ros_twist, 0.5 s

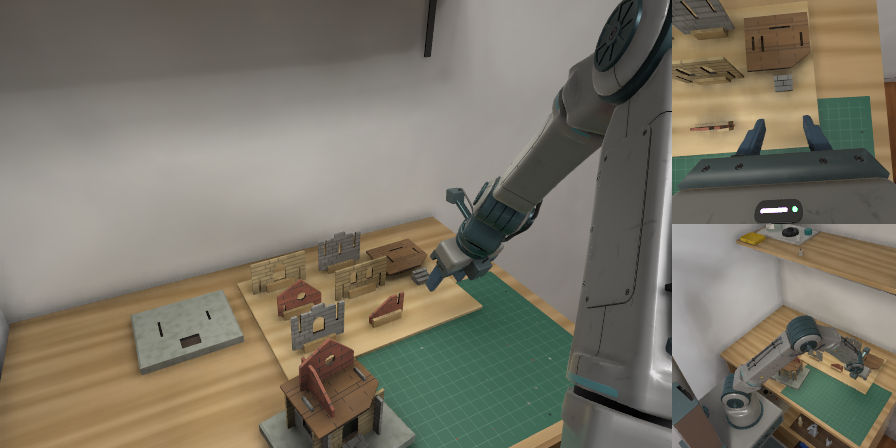R 556 -287 63, 43 1 -90, 3 -100 1, 53. Base. Camera 23 202 592, 77 -38 -51, -43 -90 1

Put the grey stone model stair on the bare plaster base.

twist: {linear: {x: 0.070, y: -0.003, z: 0.002}, angular: {x: 0.02, y: -0.04, z: -0.02}}
gripper: {position: 0.053}
cmd_vel: {linear: {x: 0.000, y: 0.000}, angular: {z: 0.000}}
